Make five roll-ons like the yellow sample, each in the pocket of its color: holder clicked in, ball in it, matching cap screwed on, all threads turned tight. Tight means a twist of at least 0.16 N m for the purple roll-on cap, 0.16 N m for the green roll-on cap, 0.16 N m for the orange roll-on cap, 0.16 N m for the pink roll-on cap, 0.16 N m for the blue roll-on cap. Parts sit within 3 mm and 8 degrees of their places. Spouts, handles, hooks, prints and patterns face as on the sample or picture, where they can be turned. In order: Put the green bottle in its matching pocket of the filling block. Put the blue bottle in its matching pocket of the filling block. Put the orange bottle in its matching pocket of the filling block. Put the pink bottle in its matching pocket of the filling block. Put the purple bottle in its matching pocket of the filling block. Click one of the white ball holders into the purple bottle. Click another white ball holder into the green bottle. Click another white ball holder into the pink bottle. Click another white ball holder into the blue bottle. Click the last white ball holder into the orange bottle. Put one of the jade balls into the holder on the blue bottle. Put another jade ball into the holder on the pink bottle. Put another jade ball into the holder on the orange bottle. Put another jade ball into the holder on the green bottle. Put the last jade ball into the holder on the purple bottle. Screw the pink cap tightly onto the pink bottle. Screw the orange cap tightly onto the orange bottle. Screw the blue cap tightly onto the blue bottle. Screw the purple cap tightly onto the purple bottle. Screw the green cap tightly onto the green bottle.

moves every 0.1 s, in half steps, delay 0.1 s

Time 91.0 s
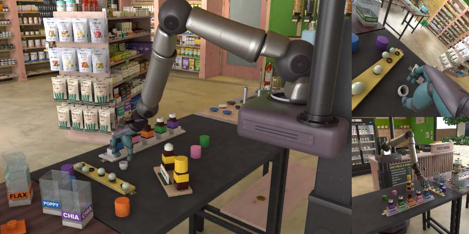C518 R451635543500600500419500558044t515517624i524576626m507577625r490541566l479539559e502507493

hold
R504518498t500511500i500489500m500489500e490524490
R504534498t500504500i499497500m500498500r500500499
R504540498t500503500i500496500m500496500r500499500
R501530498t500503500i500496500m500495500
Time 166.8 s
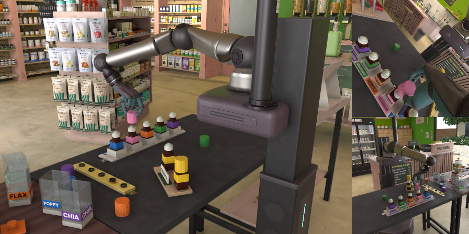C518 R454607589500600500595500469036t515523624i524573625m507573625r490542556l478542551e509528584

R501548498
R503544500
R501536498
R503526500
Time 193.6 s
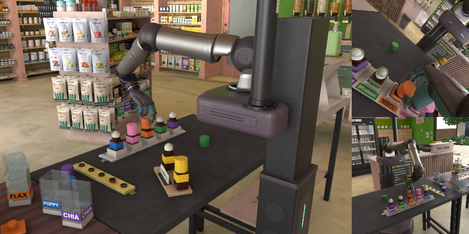C518 R468618605500600500576500435035t515521624i524571625m506571625r490543557l478542552e482526553

R500500500499638502500m500492498r500501499l501500499
R500500500499642502500
R500500500499642502500t502517496i498491498m500493498e536444535
R500500500499642502500
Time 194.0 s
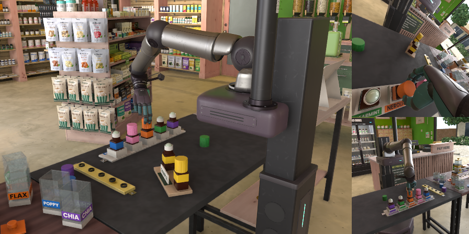C518 R468619606500600501514501401035t515521624i524571625m506570625r490543556l478542551e487523561

R502500501499642502500t501516496
R503500500499642502500
R503500500499642502500
R503500500499642502500t501518496i499490498
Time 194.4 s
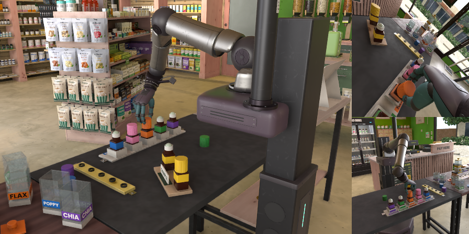C518 R468619606500600500440500420035t515521624i524571625m506570625r490543556l478542551e492511563

R503500500500642500500t501519496
R504500501500640500500t502520496m500492498
R504500498500640500500i499490498e491444438
R506500499500640500500t502519496
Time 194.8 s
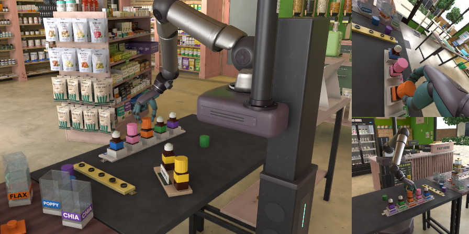C518 R467619606500600500401500487035t514521624i524570625m506570625r490543556l478542551e493500557

R505500497500640500500e470468413
R505500497500640500500t502517497i499491498m500494498
R505500497501640498500t502516497i499492498
R505500497501640498500t502515497
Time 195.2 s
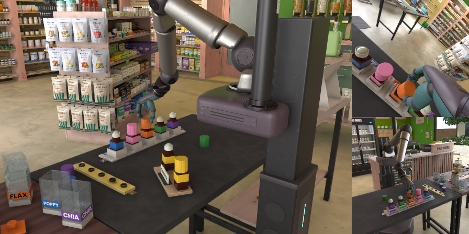C518 R468619606500600500421500561035t514520624i524570625m506570625r490543556l478542551e490493545

R504500495501640498500m500495498
R501500496502640501500t503514498i499493499
R499500494502640501500e455558416
R498500496502640501500t502516497
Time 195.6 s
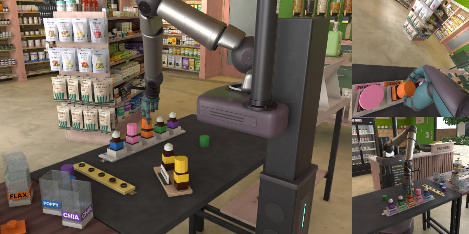C518 R469619606500600500487500599035t515520624i524570625m506570625r490543556l478542551e482496527

R498500496501640498500
R497500497501640498500t501514497
R497502497500640497500
R498500499498638499500t501513497m500495499
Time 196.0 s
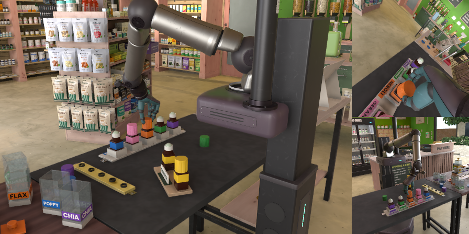C518 R469619606499600500561500579035t515521624i524571626m507570625r490543556l478542551e476506522

R497500497498638499500
R498500499500638500500
R498500499500640500500t501514497
R499500502497640500500
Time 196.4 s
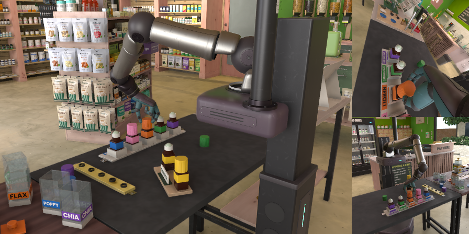C518 R469619605500600501599500513035t515521624i524571626m507571625r490543556l478542551e475518534

R499500502497628500500
R500500503497608500500i498491498m499494498
R500500503499590502500
R500500503500578500500t502514497e523524547
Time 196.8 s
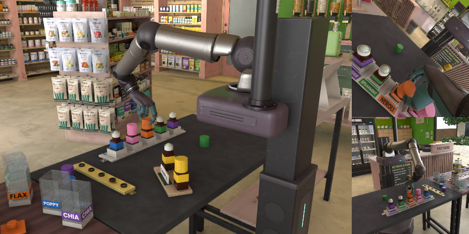C518 R468619605500600500583500444035t515521624i524571626m507571625r490543556l478542551e481525551

R500500503500558500500t502516497e511526524
R500500503500534500500t502517497i499490498m500493498
R502500501
hold
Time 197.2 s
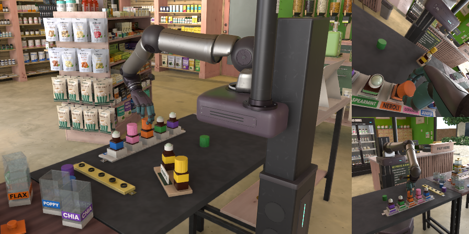C518 R468619605501600500558500418035t515521624i523571626m506570625r490543556l478542551e483528556

Rt502516497i499491498m500494499
Rt501514497
Rt501513498i499492499m500495499
Rt501506499i500497499m500498499
R501500498500496500500t500499500i500501500m500501500
R503500500500466500500t500498500i500503500m500503500
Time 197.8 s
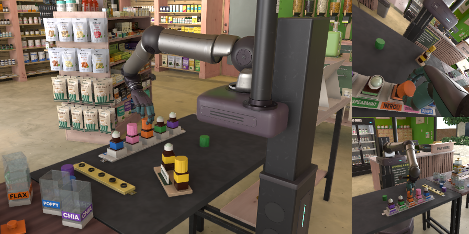C518 R468619605501600500556500417036t515520624i524571626m506571626r490543556l478542551e483528556

R503500500499424502500t500496500i500504500m500504500
R504498501500388500500t500494500i500508500m500508500r500499502l500499501e461496419
R503498500500370500500t500496500i500506500m500506500r500498506l500498505
R503496500500362500500i500503500r500499504l500499504
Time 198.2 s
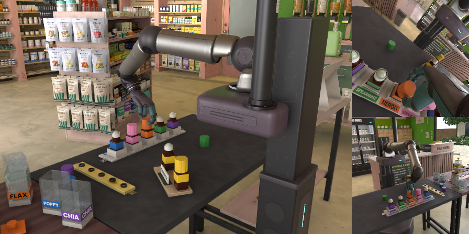C518 R468620606500600500579500439044t515516624i524576626m506575626r490543556l478542551e480528550

R502496501500360500500r500498506l501498504
R502494501501358498500r500499505l501499504
R502494501501358498500l501499504
R503496500501358498500t500501500
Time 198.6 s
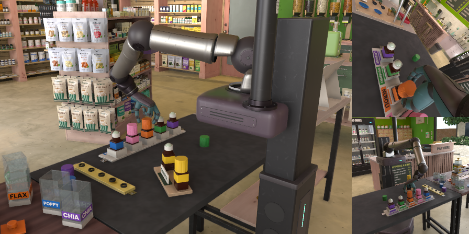C518 R468620606499600500599501511050t515514624i524579626m506579626r490540563l479539556e474522532

R504498498501358498500r500500501
R504498498501358498500l500500501
R503496497503358500500
R501498498503358500500
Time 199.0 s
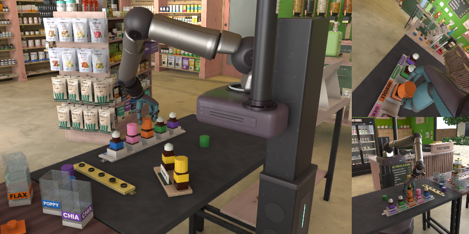C518 R468619606500600499563501578050t515515624i524579626m506579626r490541566l479539559e474511518

R501498496502358501500
R501498496502358501500
R500496497500358503500
R498496496500360503500e599434666
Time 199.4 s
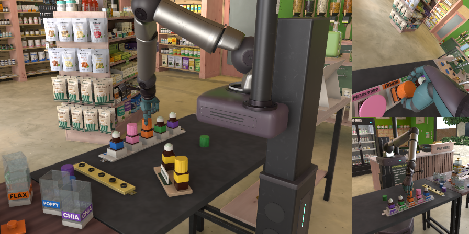C518 R469620606502600500490501599049t515515624i524579626m506579626r490540566l479539560e481498526

R498494496499364504500
R497494495499368504500e611472652
R498492499499374504500e587496621
R500492500499374504500e551518583
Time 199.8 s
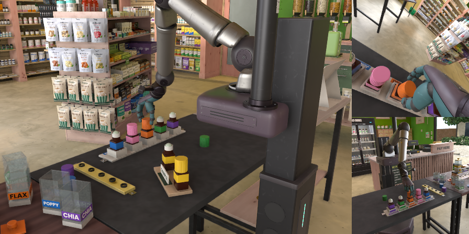C518 R468620606502600501424501565049t515515624i524579626m506579626r490540566l479539560e496489552

R504496498497370503500e523538560
R507500495497364500500
R511502496497362497500
R513500497497360497500
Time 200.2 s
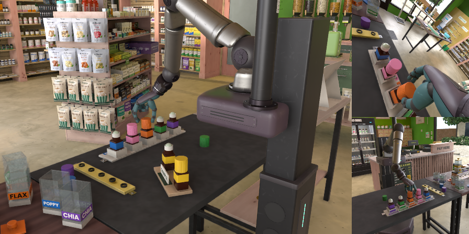C518 R466619606499600502400499499050t515515624i524579626m506579626r490540566l479539560e502493563

R513500497497360497500
R511500499497360497500
R510500500500360497500
R507498501500360497500
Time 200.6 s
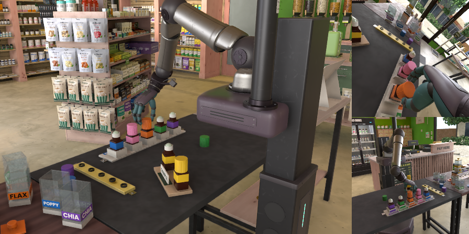C518 R467619605499600500430500429049t515515624i524579626m506579626r490540566l479539560e500504568

R506498499500360497500
R503498500498360499500
R503498500498362499500
R503498500498362499500e443556443
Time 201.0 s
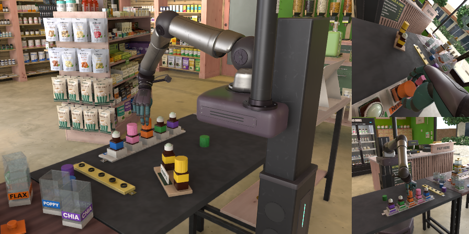C518 R468619606500600500500500400049t515515624i524579626m506579626r490540566l479539560e494517568

R503500500501362498500e427548412
R501498498500374500500e424544394
R500496497500412500500
R500496497498452499500
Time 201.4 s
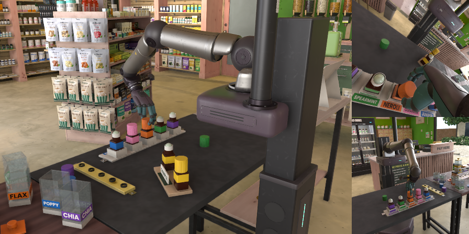C518 R468620606500600500569500428049t515515624i524579626m506579626r490540566l479539560e484524556

hold
hold
hold
hold
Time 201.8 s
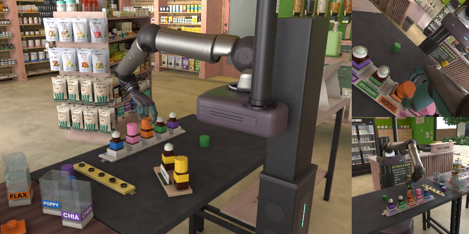C518 R468619605500600499583500444049t515515624i524579626m506579626r490540566l479539560e480526551

Rt500508500i500491500m500491500
R503500500502504501500t500512500i500488500m500487500
R503500500502510501500t500511500i500488500
R503500500502524501500t500500499i499498499m500499499
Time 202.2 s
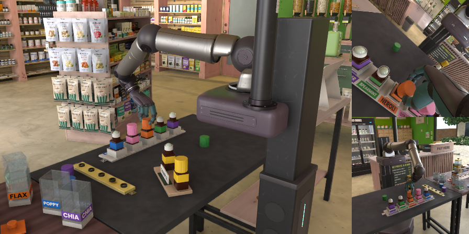C518 R468619605500600500582500443037t515520625i524572626m506571626r490540566l479539560e480526550

R503500500500560500500t501515497i498494498m500494497r500500499l500501499
R503500500500598500500t503529491i498487496m500488494r500500497l501500497
R504500501500628500500t504538487i498482495m499483493
R502498501499642502500i498482495r500500497l501500497
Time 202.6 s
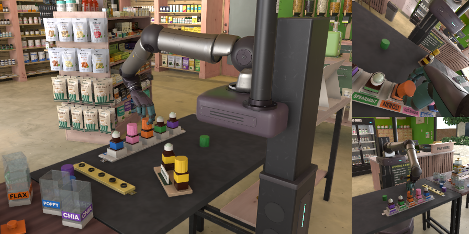C518 R468619605500600501564500423035t515521624i524571625m506571625r490541565l479539558e483527555

R503498500499648502500t505537486i497480494m499481493r500500497l501500497
R501498498499648502500
R501498498499650502500r500500497l500500498
R501498498499650502500l500500498
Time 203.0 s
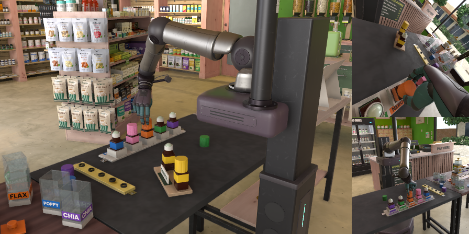C518 R468620606500600501490501400033t514522624i524571625m505570625r490540561l479539555e488521562

R501498498499650502500r500501497
R501498498499648502500l500501498
R501498498499648502500
R501498498500648500500r499501498
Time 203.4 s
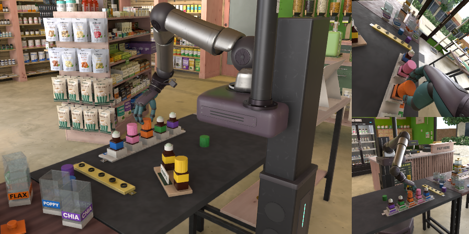C518 R468620606500600500414500449033t515522624i524571625m505570625r490541558l479540552e491509560

R503500500500648500500
R501500498500648500500l500501499
R504500498500650500500
R505500497500650500500r500502499e466472400
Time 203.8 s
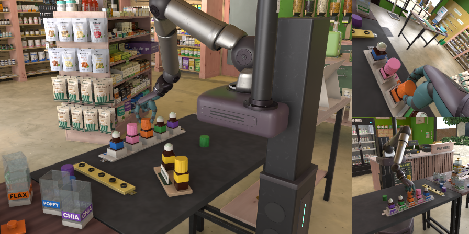C518 R467620606500600500404500529033t515522624i524570625m505570625r490542556l478541551e490498552

R505500497500648500500
R504500495503648500500
R504500495503648500500
R502500494503648500500
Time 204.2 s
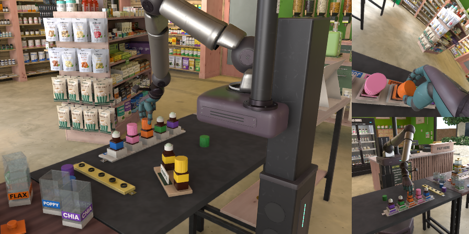C518 R468620606500600500457500590033t515522624i524570625m505570625r490543556l478541551e485495536

R499500494502648501500e458556419
R498500496500648500500
R500498497500648500500
R500498497501648498500
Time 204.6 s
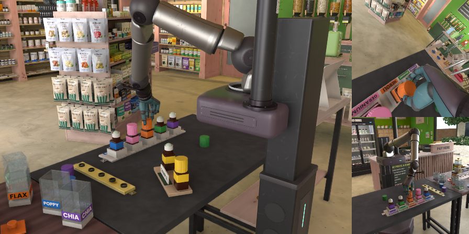C518 R469620606499600500528501596033t515522624i524570625m505570625r490543556l478541551e478502522

R498498496500648497500
R498500496500648497500
R500498497498648499500
R500498497498644499500
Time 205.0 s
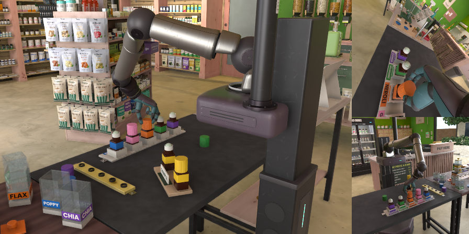C518 R468620606499600501594500534033t515522624i524570625m505570625r490543556l478541551e475513528

R500498500498624499500
R500498500498600499500
R500498500498582499500
R501498498499570502500
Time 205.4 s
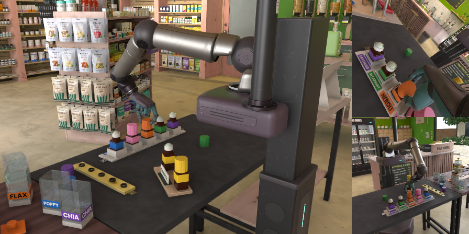C518 R468620606500600501595500468033t512522624i524570625m505570625r490543556l478541551e478523544

R503498500499556502500
R501498498499542502500t512536487l500501500
R501498498500486500500
Rt518535488i496483495m500481493
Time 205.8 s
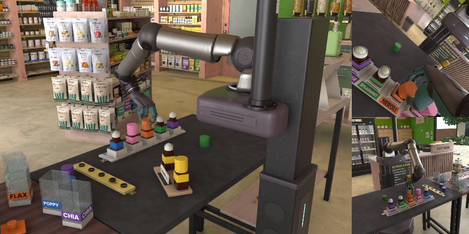C518 R469620606501600500582500443031t505523623i525568625m506571625r490543556l478542551e481525552

Rt519536487
hold
hold
R502498501500486500500t509521495i497489497m499489497
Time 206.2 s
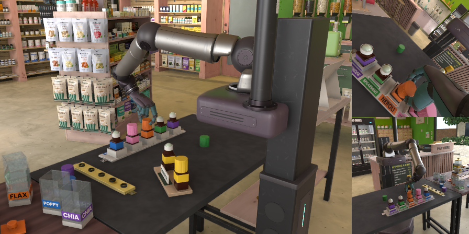C518 R468620606501600500588500453033t510522624i525569625m507571625r490543556l478542551e480525549

R500498500499470502500t500502500i500499500m500499500
R501496498499440502500t499498500i500502500m500502500
R501494498500412500500t498497500i500503500m500504500
R503492500500392500500t500492499i500508499m500509499r500499502l500499501
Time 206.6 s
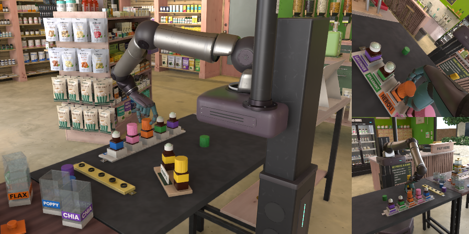C518 R468620606500600500594500467036t511520624i525571626m506572626r490543556l478542551e479523546

R503490500500380500500t503490500i499512500m500512500r500498504l500498504
R503490500501376498500t504493500i499509500m500507500r500496505l501497504
R503490500501374498500t504498501i499504500m500502500r500498506l501499505
R503490500501374498500i499499500r500500504
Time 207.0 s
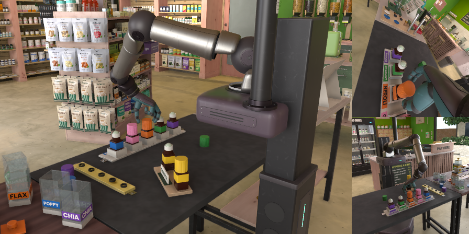C518 R468619606499600500593501536057t513511624i524583626m506583625r490540560l478539554e476515532

R503490500501376498500r500500504l500500503
R503490497501376498500
R503490497503374500500r500500502l500500502
R503490497502374501500r500500502
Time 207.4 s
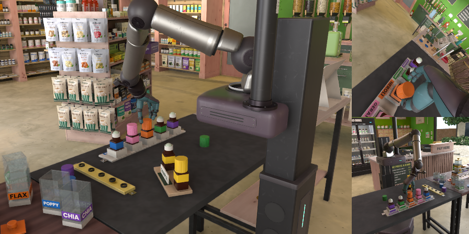C518 R468618606500600500550500587055t515512625i524581626m506582625r490540565l478539558e477505521

R503492497500376500500l501500501
R503492497500376500500
R499488494500380500500
R489472473500404503500
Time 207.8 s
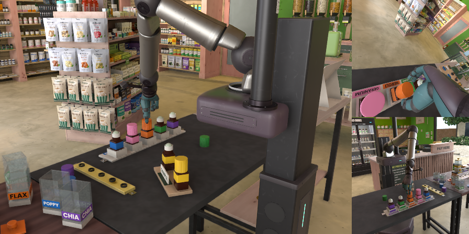C518 R468617606501600500483500599055t515512625i524581626m506582625r490540566l479539559e482495525

R475458446500430503500e541442510
R457458413500448503500e523452462
R445470393500458500500e508466437
R438484380500460500500e500480425
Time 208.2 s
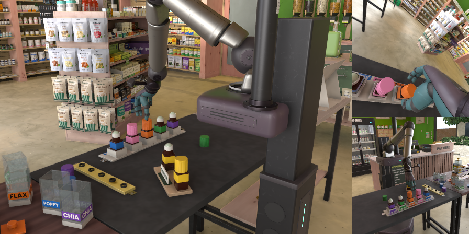C518 R464611597500600501445499584055t515512625i524581626m506582625r490540566l479539559e488486529

R435494374500462500500e496488422
R435500372500462500500e496496422
R433506370499462502500e495500424
R435512372499462502500e494508428
